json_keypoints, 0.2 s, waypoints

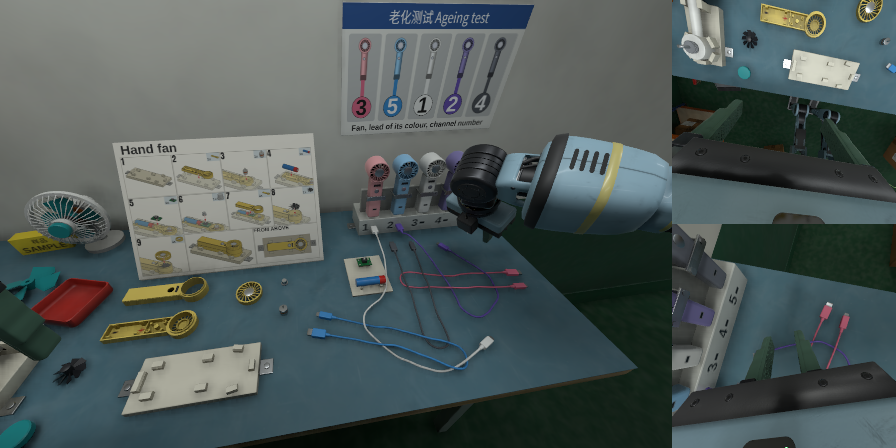R 618 -370 94, 27 -47 -84, -87 -50 0, 30. L 356 301 234, 0 0 -100, 0 -100 0, 110. Base. Camera 222 -9 452, 78 -8 -61, -10 -99 0
{"right": {"points": [585.4, -314.2, 194.8, 639.3, -358.1, 93.9, 596.1, -382.8, 93.8]}, "left": {"points": [356.5, 300.8, 354.4, 356.4, 235.7, 234.4, 356.1, 365.7, 234.3]}, "base": [0.0, 0.0, 0.000]}

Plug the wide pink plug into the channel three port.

{"right": {"points": [578.5, -335.5, 193.9, 621.6, -394.6, 95.6, 573.8, -408.5, 95.6]}, "left": {"points": [356.4, 300.4, 355.5, 356.6, 235.3, 235.5, 356.4, 365.3, 235.4]}, "base": [0.2, 0.0, 0.000]}
